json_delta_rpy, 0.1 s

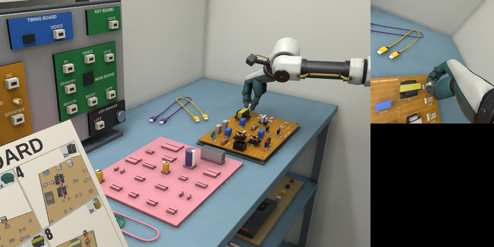R 434 -619 50, 8 5 -100, 55 -83 1, 6, tips 15 35 124, 24 55 125, 6 58 125, -10 42 56, -22 41 51. Base. Camera 420 589 489, 17 -90 -40, -98 -20 3

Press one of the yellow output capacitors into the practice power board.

{"arm": {"position": {"x": 0.0, "y": 0.1, "z": -1.1}, "grip": 0.00}}
